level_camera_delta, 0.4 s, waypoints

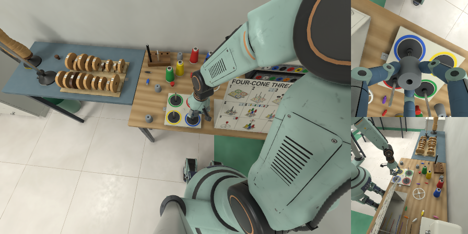R 100 607 270, 0 100 0, -98 0 19, 33, tips 0 -25 146, 21 12 146, -21 12 146. Base. Camera 740, 0 93 36, 100 0 0

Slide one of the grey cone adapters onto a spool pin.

R500552499500500500485t500510496i487493494m513493494
